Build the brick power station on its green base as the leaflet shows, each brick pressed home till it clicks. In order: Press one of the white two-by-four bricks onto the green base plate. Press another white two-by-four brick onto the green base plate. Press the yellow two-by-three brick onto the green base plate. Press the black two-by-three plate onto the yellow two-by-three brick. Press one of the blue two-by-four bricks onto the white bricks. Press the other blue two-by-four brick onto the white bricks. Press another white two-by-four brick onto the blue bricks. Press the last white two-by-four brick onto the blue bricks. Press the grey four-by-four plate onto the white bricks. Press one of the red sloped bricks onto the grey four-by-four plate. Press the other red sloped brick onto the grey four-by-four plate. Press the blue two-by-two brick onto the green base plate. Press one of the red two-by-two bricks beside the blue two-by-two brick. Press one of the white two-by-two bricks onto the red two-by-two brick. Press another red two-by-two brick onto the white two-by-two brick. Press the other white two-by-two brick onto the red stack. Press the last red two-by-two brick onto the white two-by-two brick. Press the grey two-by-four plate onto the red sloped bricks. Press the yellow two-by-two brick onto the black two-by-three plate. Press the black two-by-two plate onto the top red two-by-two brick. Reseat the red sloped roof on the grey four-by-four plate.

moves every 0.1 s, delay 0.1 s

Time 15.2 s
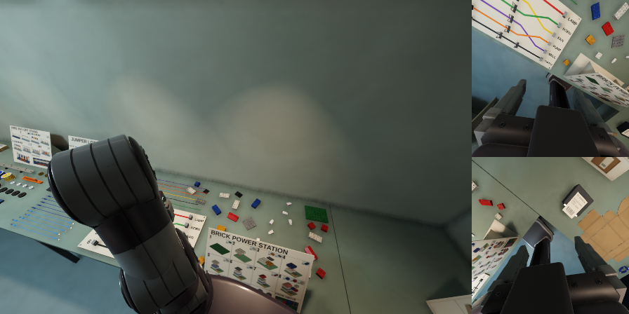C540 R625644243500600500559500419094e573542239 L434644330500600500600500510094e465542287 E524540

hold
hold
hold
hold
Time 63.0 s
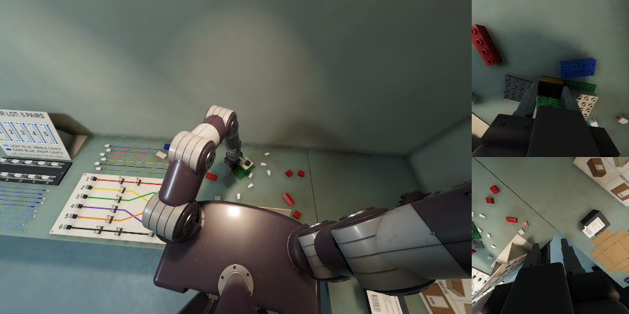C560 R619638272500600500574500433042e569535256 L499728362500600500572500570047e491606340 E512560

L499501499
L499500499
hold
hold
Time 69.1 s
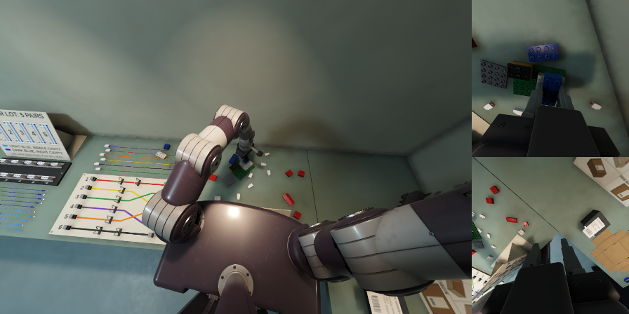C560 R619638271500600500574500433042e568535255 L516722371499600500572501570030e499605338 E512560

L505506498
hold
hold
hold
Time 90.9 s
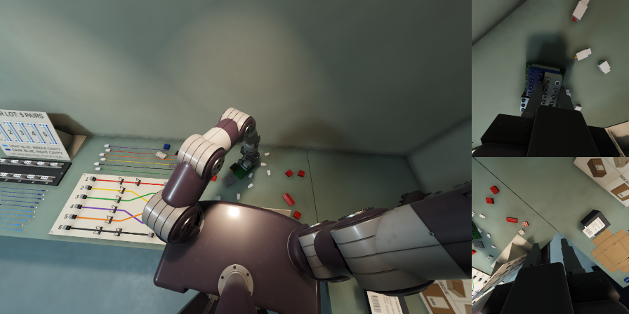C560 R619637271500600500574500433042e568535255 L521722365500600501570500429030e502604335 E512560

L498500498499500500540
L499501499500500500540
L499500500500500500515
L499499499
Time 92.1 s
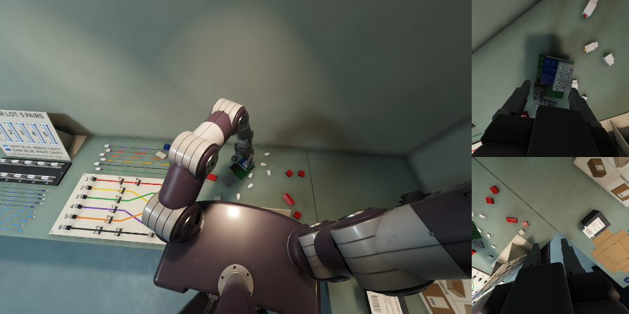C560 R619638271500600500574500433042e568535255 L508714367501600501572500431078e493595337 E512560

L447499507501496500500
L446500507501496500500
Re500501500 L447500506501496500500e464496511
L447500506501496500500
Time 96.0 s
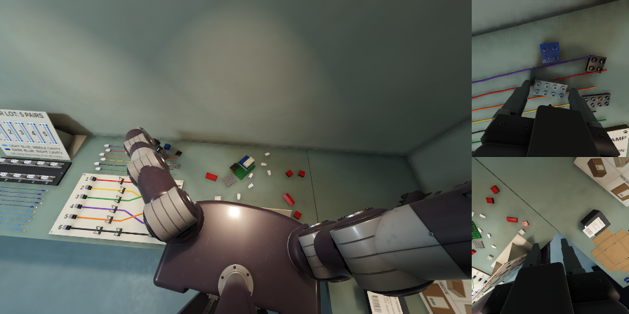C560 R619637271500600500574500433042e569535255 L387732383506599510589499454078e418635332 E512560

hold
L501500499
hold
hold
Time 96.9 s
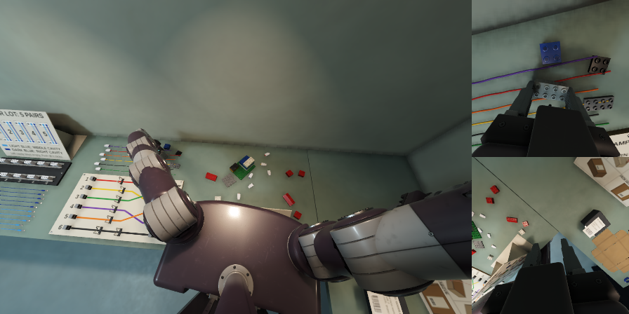C560 R619637271500600500574500433042e569535255 L387733383506599510589500454062e418636332 E512560

L503489499501502500490
L509481499501504500500
L523477497500509500500
L536478495499514500500
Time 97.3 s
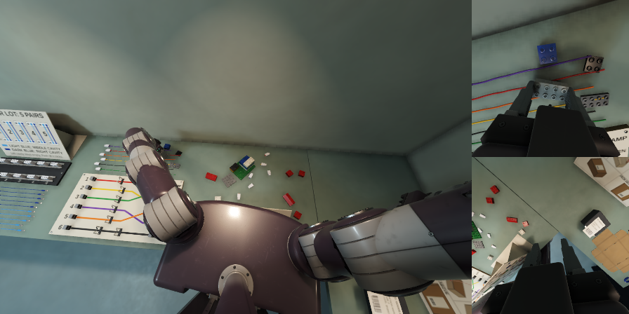C560 R619637271500600500574500433042e569535255 L390728383506599511586501450062e419623334 E512560

L543481495499517500500
L546486495499519499500
L546490495499519499500
L546492495499519499500
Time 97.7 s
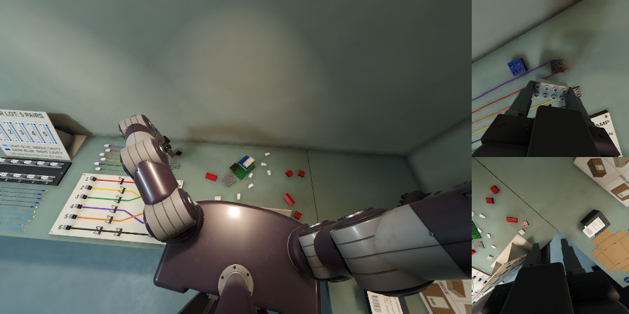C560 R619637271500600500574500433042e568535255 L408721382508599509570501429062e427609338 E512560

L546493495500520499500
L546494495500520499500
L546495495500519499500
L547495495500519499500
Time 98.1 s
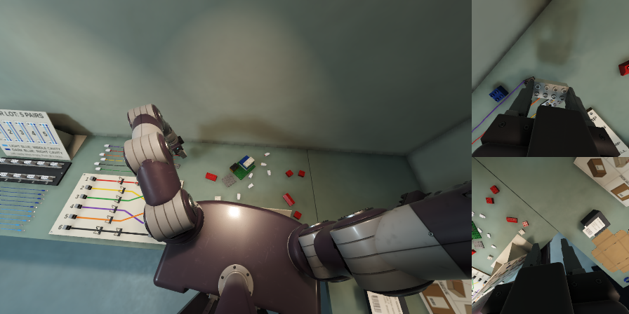C560 R619637271500600500574500433042e569535255 L426719380510599506550501413062e435604340 E512560

L546496495499519500500
L545497495499519500500
L546497495500519499500
L546497495500519499500
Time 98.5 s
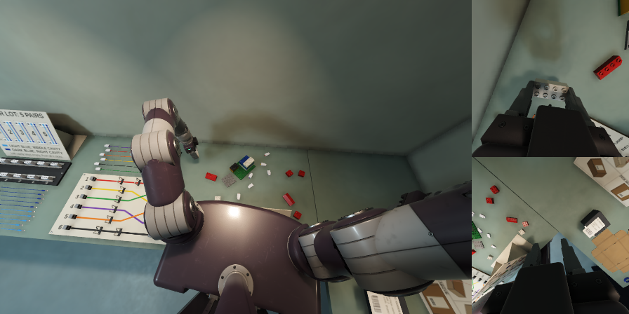C560 R619637271500600500574500433042e568535255 L446717378511599502523500403062e447600342 E512560

L545498495500520499500
L545498496500520499500
L545498495500519499500
L545498495500519499500
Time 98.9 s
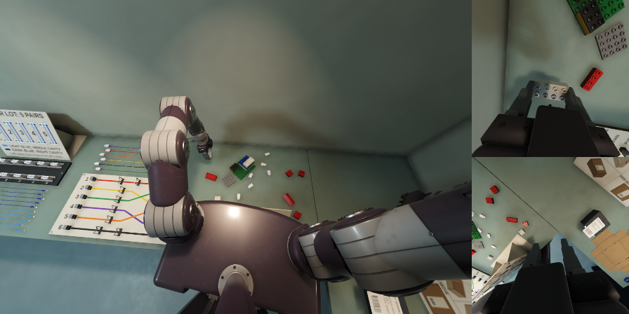C560 R619637271500600500574500433042e568535255 L465717377511599499493500400062e460598343 E512560

L545499495500519499500
L545499496500519499500
L544499495500519499500
L544499495500519499500
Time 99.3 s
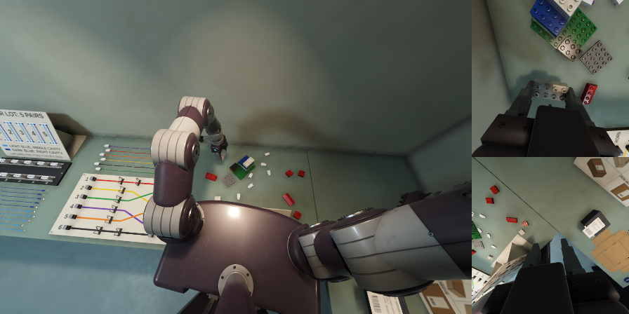C560 R619637271500600500574500433042e568535255 L488716374511599495462500408062e477599342 E512560

L545500496500519499500
L544500496500518499500
L538502496500517500500
L532503498500514499500
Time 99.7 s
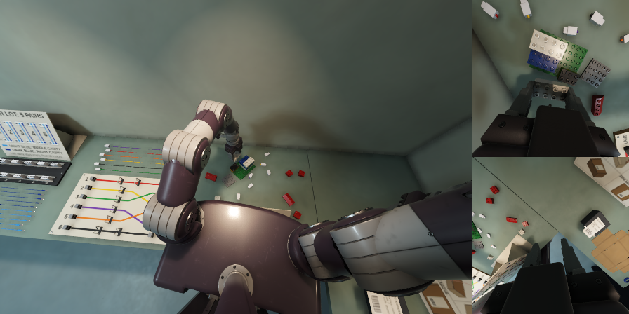C560 R619637271500600500574500433042e568535255 L507716373509599492437500422062e489602340 E512560

L520505498500509499500
L509506499
L502504499
L500501500
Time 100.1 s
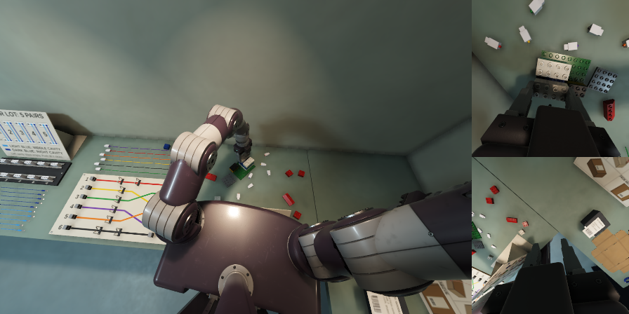C560 R619637271500600500574500433042e568535255 L514719372508599491429499430062e493606339 E512560

hold
L499499499500501500500
hold
hold
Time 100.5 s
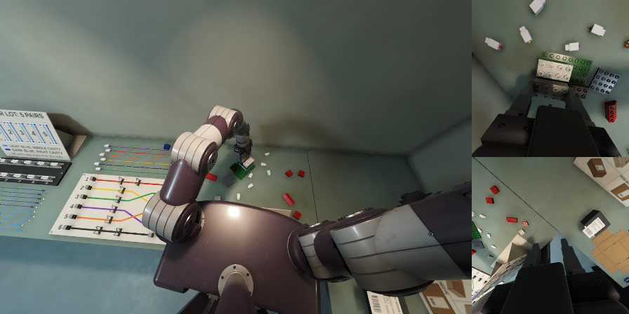C560 R619637271500600500574500433042e568535255 L515719372508599491429500430062e493606339 E512560

hold
hold
hold
L498500499
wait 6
L501499498
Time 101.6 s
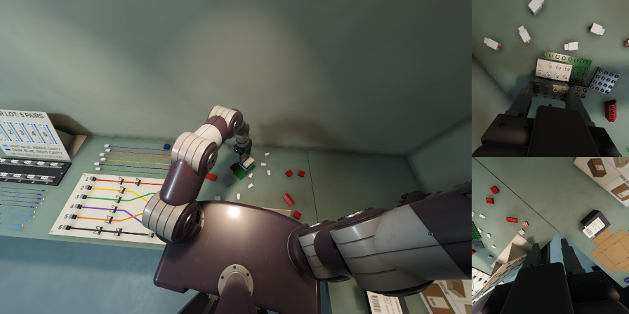C560 R619637271500600500574500433042e568535255 L514719372508599491428500430062e493606339 E512560

L503500496
L502501496
L501502498
L500503499
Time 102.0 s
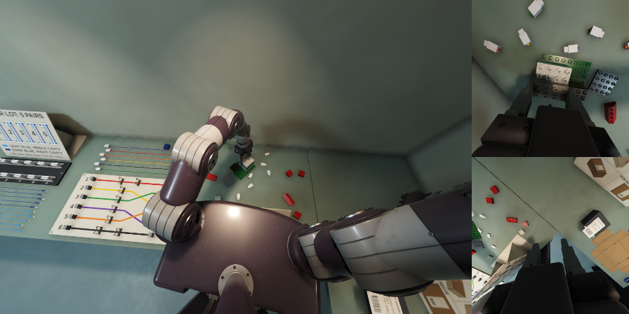C560 R619637271500600500574500433042e568535255 L515720371508599491428500430062e494607339 E512560

L499503499
L499502499
L499501500
L499501500
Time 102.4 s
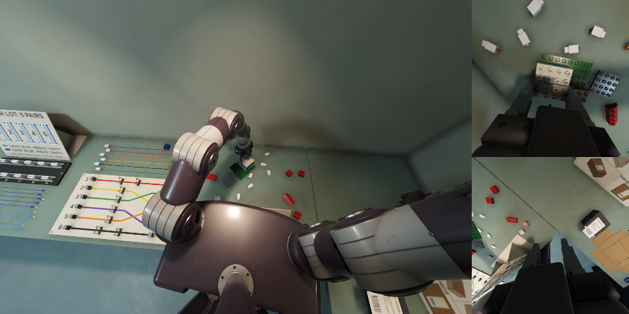C560 R619637271500600500574500433042e568535255 L516721371508599491428499430062e494608339 E512560

hold
hold
L499506500
L499511499
L499513499
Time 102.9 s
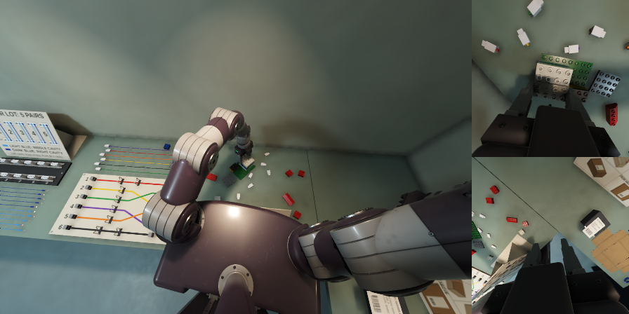C560 R619637271500600500574500433042e568535255 L516721371508599491428499430062e494608339 E512560

L499514500
hold
L499512499
L499507499
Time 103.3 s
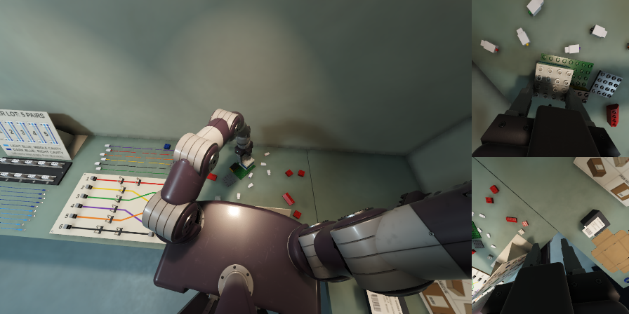C560 R619638272500600500574500433042e568535257 L516722373508599491428500430062e494609341 E512560

L499501499
L499500499
hold
hold
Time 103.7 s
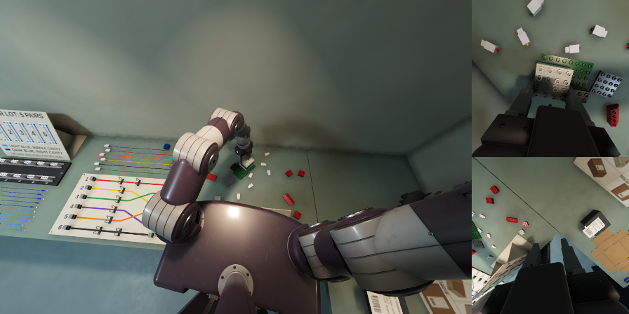C560 R619637271500600500574500433042e568535255 L515722371508599491429500430062e494608339 E512560

hold
R499499499500500500536 L499500499500499500512
hold
hold
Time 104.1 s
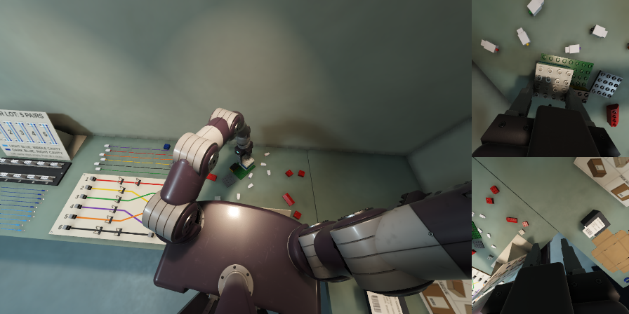C560 R619637271500600500574500433063e568535255 L515722371508599491429500430074e494608339 E512560

hold
R498499500 L499497499
R493500508 L499489499
R487500518 L497478499
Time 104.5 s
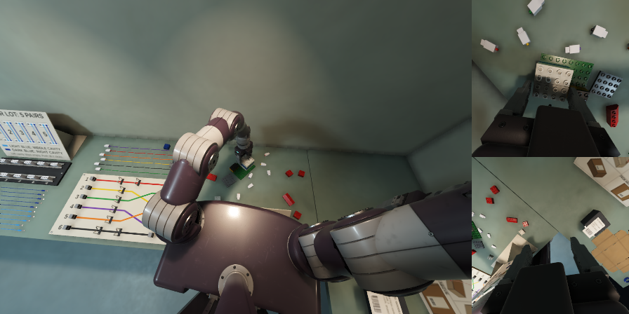C560 R618637272500600500574500433078e568535255 L515721371508599491429500429074e494607339 E512560

R480499528500501500500 L491466501500496500500
R472499535501502500500 L483459502500491500500
R466501538501502500500 L474456501500487500500
R462504537501502500500 L467456500500483501500
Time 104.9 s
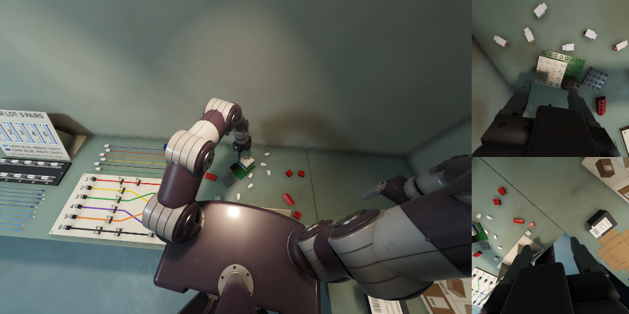C560 R609638285500600499573499431078e564535257 L510706372509599493436500423074e488590337 E512560

R460510534502502501500 L465457499500480501500
R459514532502502501500 L464459497500478501500
R458517530502502501500e501502516 L463459494500477502500
R457518528502502501500e500501521 L461460492499476502500e488479491
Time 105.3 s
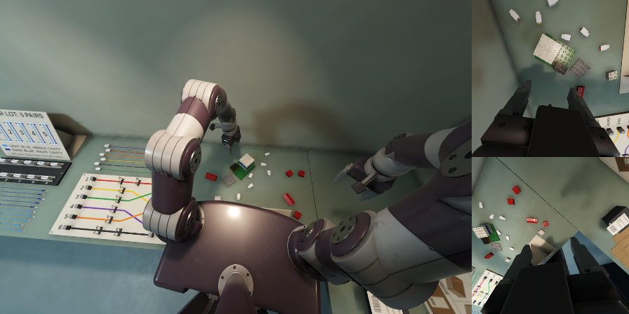C560 R595642298501600499571499429078e563535260 L498690371510599497458501409074e480577333 E512560

R456519525e500501513 L461462489499475502500e477465482
R455520524501502501500 L461463485500474501500
R454521521501502502500 L461463481499473501500
R454522519502502502500 L461465479499472502500
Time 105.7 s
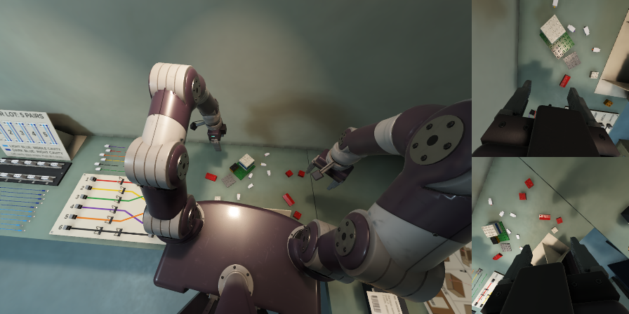C560 R576651310502600499569498427078e562538270 L481673367509600501495501400074e470561324 E512560

R454524517 L462467476499471502500
R455524516501502502500 L463468474498470502500
R455525515501502502500 L463469472498470502500
R455526515502502501500 L464471470498470502500
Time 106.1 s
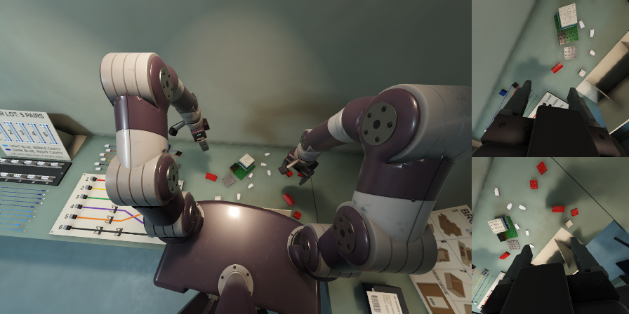C560 R557661318501600499566498425078e556544283 L465659357507600503538500408074e462549309 E512560

R455527513501502501500 L464473467498469502500
R456528512501502502500 L463474466498469502500
R457530512 L463474465498469502500
R458531512501501502500e484515512 L464476465497468502500e498485471
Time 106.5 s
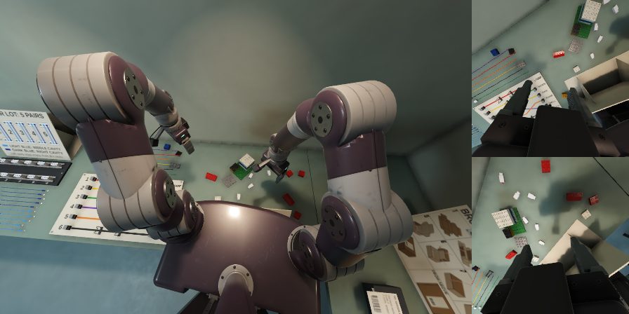C560 R538674324501600499564499423078e544553296 L449647344504600505576500435074e458541292 E512560

R459531512501502501500e488517504 L464478465497467501500e499486476
R460533513e487519501 L463480464497467501500e500489479
R461535513500501501500e487521502 L461486465497467501500e499493485
R462536513500502501500 L461492467497467501500
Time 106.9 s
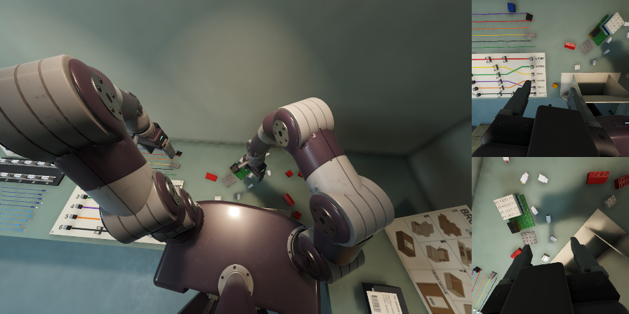C560 R518690331501600500562499422078e530573303 L430637327501600503599499485074e458535279 E512560

R463538514 L464498471497470501500
R465538514501501501500 L469503478498475501500
R468540514501502501500 L480505486498483501500
R471541513 L490506491498491501500
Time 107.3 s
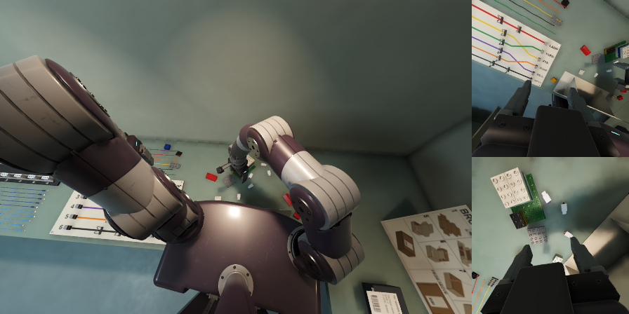C560 R503707337501600499560499420078e519592309 L416637316501600501597499526074e455535279 E512560

R478537511501501502500 L496503496
R484532508 L500500498
R490523505
R495514502
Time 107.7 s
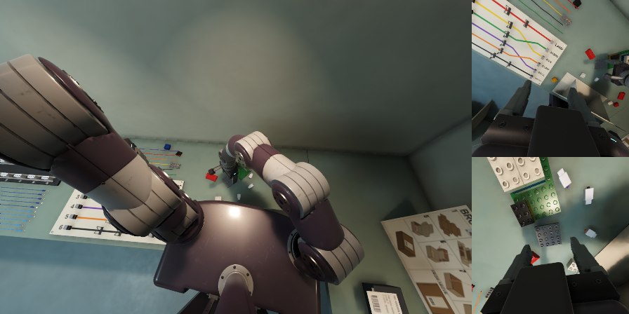C560 R494721341501600499559499419078e515605311 L414638315500600500595500530074e454535279 E512560

R498506500
R500502499
hold
hold
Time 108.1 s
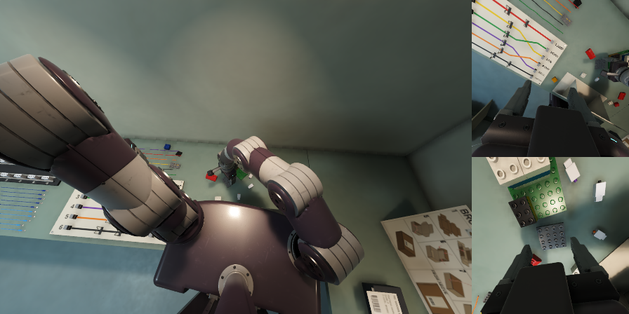C560 R492725342500600500559500419078e514609311 L414638315500600500595500530074e454536280 E512560

R501499499
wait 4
L502499499
hold
L502499498
hold
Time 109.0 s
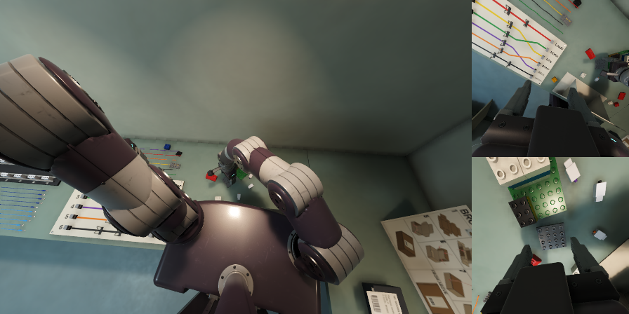C560 R493725342500600500559500419078e514609311 L414638315500600500595500530074e454535279 E512560

Re489489515 Le500501500
hold
hold
R501508498
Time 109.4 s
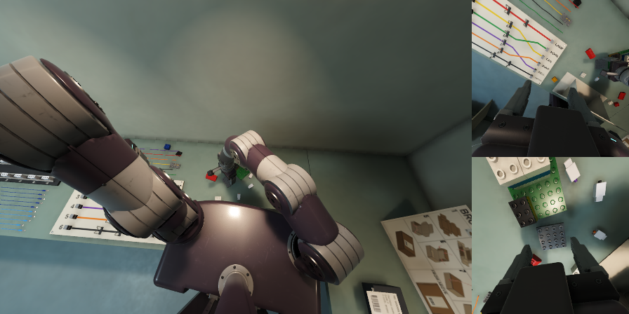C560 R493725342500600500559500419078e512607315 L414638315500600500595500530074e454536279 E512560

R502516496
R502519497
R501517499
R501512499
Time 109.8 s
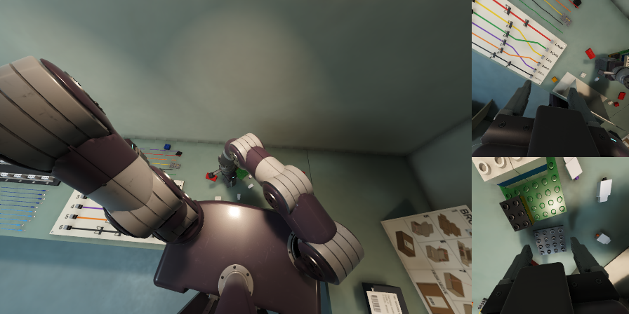C560 R493731341500600500559500419078e512612315 L414638315500600500595500530074e454536279 E512560

R501507499
R501503499 L501499499
hold
hold
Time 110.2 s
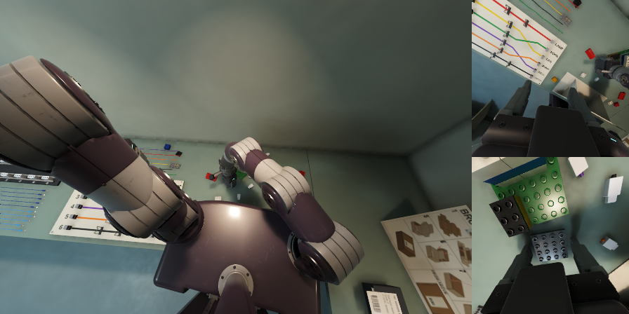C560 R493736341500600500559500419078e512616315 L414638315500600500595500530074e454536279 E512560

R500499499
R500499499500499500460
R500499499500499500460
R501499499500500500460
R501499499500500500490
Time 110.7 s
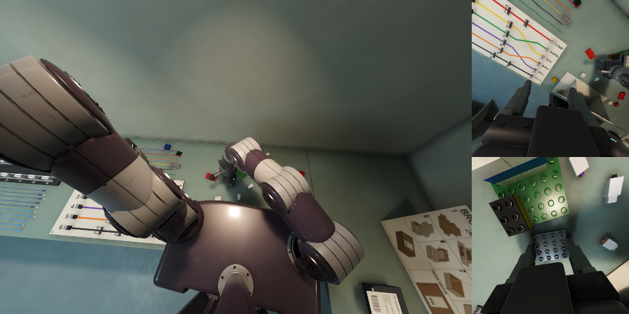C560 R493736341500600500560500420063e512616315 L414638315500600500595500530074e454536279 E512560

R501498499500500500490
R501490500501500500490
R501479500
R502467501
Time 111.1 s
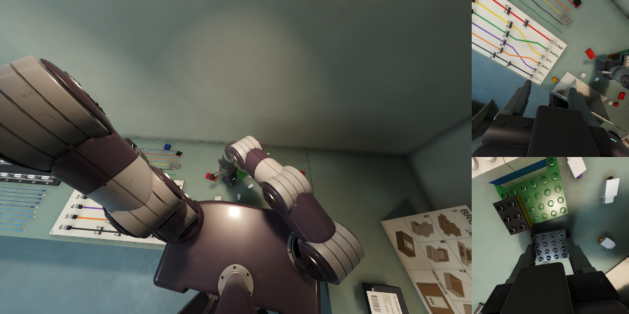C560 R493731341500600501560501420063e512611315 L414638315500600500595500530074e454536279 E512560

R505461504
R514464512499498499500
R524471521499497499500
R530481528499496500500
